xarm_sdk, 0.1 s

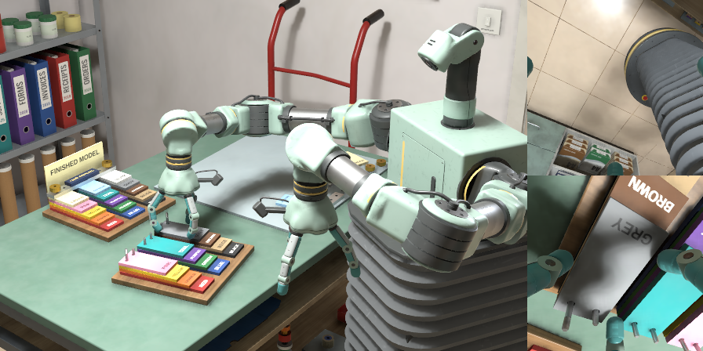R 531 -355 903, 7 8 -99, 70 70 11, 81, tips 0 -48 146, 42 24 147, -42 24 146. L 428 149 1049, 0 0 -100, 0 -100 0, 142, tips 0 82 147, 71 -41 147, -71 -41 147. Base. Camera 976 1303 1840, -33 -84 -43, -93 38 -1
right.set_servo_cartesian([530.7, -355.0, 902.9, 173.9, -0.1, 135.2])
right.set_gripper_position(484)
right.move_thumb(0.0, -48.3, 146.5)
right.move_index(42.1, 24.2, 146.6)
right.move_middle(-41.9, 24.1, 146.2)
left.set_servo_cartesian([427.5, 149.4, 1049.5, -179.9, 0.1, 0.0])
left.set_gripper_position(850)
left.move_thumb(0.0, 82.0, 146.6)
left.move_index(71.1, -41.0, 146.5)
left.move_middle(-71.1, -41.0, 146.5)
base.move(0.0, 0.0, 0.0)

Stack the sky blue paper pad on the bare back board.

right.set_servo_cartesian([523.9, -360.0, 941.3, 174.2, 0.1, 139.2])
right.set_gripper_position(488)
right.move_thumb(0.0, -48.5, 146.5)
right.move_index(41.9, 24.3, 146.6)
right.move_middle(-42.1, 24.9, 146.2)
left.set_servo_cartesian([427.2, 149.4, 1049.7, -179.9, 0.2, 0.0])
base.move(0.2, 0.0, 0.0)
